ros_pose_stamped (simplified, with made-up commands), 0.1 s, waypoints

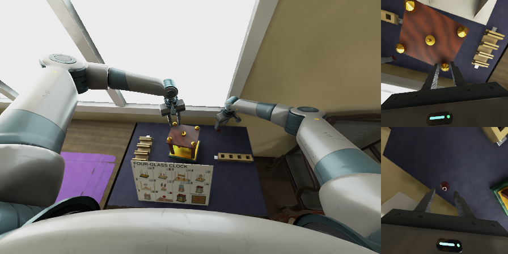R 710 -179 855, 12 8 -99, -54 84 0, 60. L 595 130 1005, 0 0 -100, -41 91 0, 37. Base. Camera 131 5 1631, 58 4 -81, 7 -100 0
right_pose: {position: {x: 0.7104, y: -0.1792, z: 0.8553}, orientation: {x: -0.283, y: 0.957, z: 0.020, w: 0.068}}
right_gripper: {position: 0.0602}
left_pose: {position: {x: 0.5955, y: 0.1303, z: 1.0054}, orientation: {x: 0.209, y: -0.978, z: 0.000, w: 0.002}}
left_gripper: {position: 0.0368}
base: {forward: 0.0000, left: 0.0000, turn_left: 0.000}

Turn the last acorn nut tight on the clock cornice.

right_pose: {position: {x: 0.7102, y: -0.1792, z: 0.8548}, orientation: {x: -0.283, y: 0.957, z: 0.020, w: 0.068}}
left_pose: {position: {x: 0.5956, y: 0.1302, z: 1.0056}, orientation: {x: 0.482, y: -0.876, z: 0.000, w: 0.002}}
base: {forward: 0.0005, left: 0.0006, turn_left: 0.001}
